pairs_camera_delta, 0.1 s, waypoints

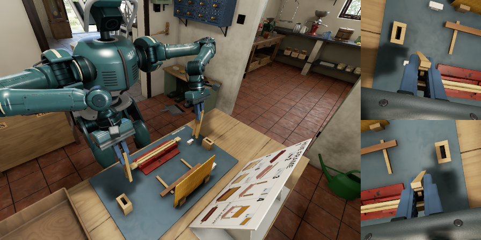R -179 125 572, 20 89 41, -72 42 -55, 9. L 86 -14 788, 12 94 32, -71 31 -63, 9. Base. Camera 648, 7 -80 -60

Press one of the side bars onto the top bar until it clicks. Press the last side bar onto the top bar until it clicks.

R: position x=+0 y=-22 z=+43 rotation rx=+2.3 ry=+1.6 rz=-1.8 grip=-9 | L: position x=-49 y=+5 z=+2 rotation rx=-0.4 ry=-0.4 rz=+0.6 grip=-9 | base forward=+0 left=+0 turn_left=+0.0
